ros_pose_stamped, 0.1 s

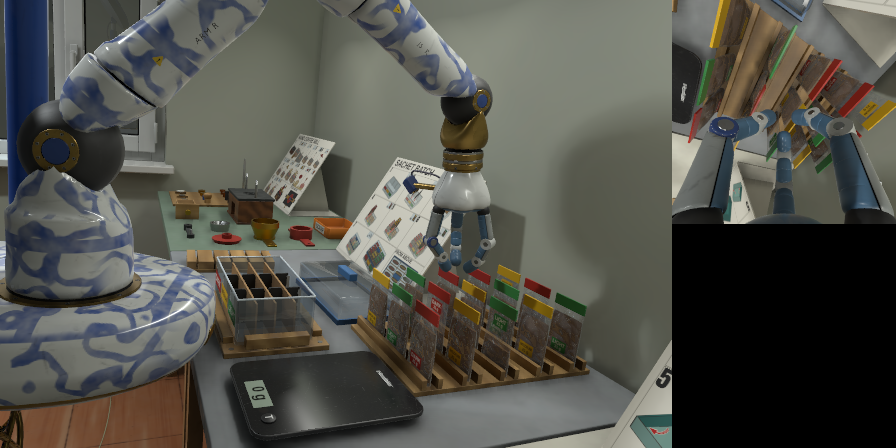R 606 147 153, 11 5 -99, 96 26 12, 22, tips 0 -19 147, 17 9 147, -17 10 147. Base. Camera 316 -609 367, 11 97 -21, 99 -10 9
pose: {position: {x: 0.6063, y: 0.1474, z: 0.1529}, orientation: {x: 0.606, y: 0.793, z: 0.053, w: 0.029}}
gripper: {position: 0.0223}
thumb: {thumb_x: 0.0000, thumb_y: -0.0192, thumb_z: 0.1466}
index: {index_x: 0.0166, index_y: 0.0092, index_z: 0.1469}
middle: {middle_x: -0.0167, middle_y: 0.0096, middle_z: 0.1467}
base: {forward: 0.0000, left: 0.0000, turn_left: 0.000}

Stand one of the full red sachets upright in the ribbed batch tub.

pose: {position: {x: 0.6568, y: 0.1574, z: 0.1494}, orientation: {x: 0.604, y: 0.791, z: 0.082, w: 0.052}}
gripper: {position: 0.0228}
index: {index_x: 0.0166, index_y: 0.0093, index_z: 0.1468}
middle: {middle_x: -0.0173, middle_y: 0.0100, middle_z: 0.1466}
